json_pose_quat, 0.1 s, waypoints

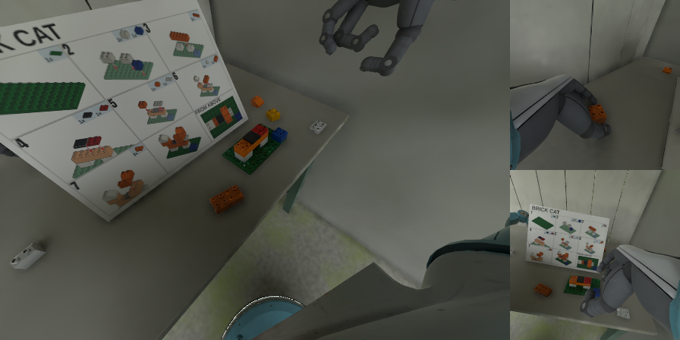R 443 -250 232, -7 53 -85, 98 19 3, 27, tips 16 18 106, 16 76 108, 6 44 74. L 769 319 17, -4 -73 -69, -100 6 0, 34, tips 15 -13 124, 15 -80 125, 6 -44 74. Base. Camera 263 -31 339, 53 -25 -81, -43 -90 0
{"right": {"position": [0.443, -0.250, 0.232], "rotation": [0.204, -0.607, -0.744, -0.189], "gripper": 0.027, "thumb": [0.016, 0.018, 0.106], "index": [0.016, 0.076, 0.108], "middle": [0.006, 0.044, 0.074]}, "left": {"position": [0.769, 0.319, 0.017], "rotation": [0.288, 0.629, -0.670, 0.272], "gripper": 0.034, "thumb": [0.015, -0.013, 0.124], "index": [0.015, -0.080, 0.125], "middle": [0.006, -0.044, 0.074]}, "base": [0.000, 0.000, 0.000]}

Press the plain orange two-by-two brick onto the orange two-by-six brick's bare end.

{"right": {"position": [0.442, -0.250, 0.233], "index": [0.016, 0.076, 0.107], "middle": [0.006, 0.044, 0.073]}, "left": {"position": [0.769, 0.319, 0.016], "gripper": 0.030, "thumb": [0.015, -0.018, 0.124], "index": [0.015, -0.075, 0.125]}, "base": [0.000, 0.000, -0.001]}
